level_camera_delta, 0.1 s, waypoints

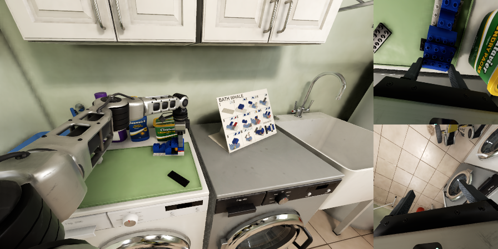R 377 245 -69, 0 100 0, -81 0 59, 110. L -31 401 571, 0 100 0, -3 0 100, 62. Base. Head 36 29. Camera 1332, 0 48 88, 100 0 0

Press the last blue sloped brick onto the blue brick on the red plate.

R500501502500500500500 L500520500499500500490 B500500500 E496501
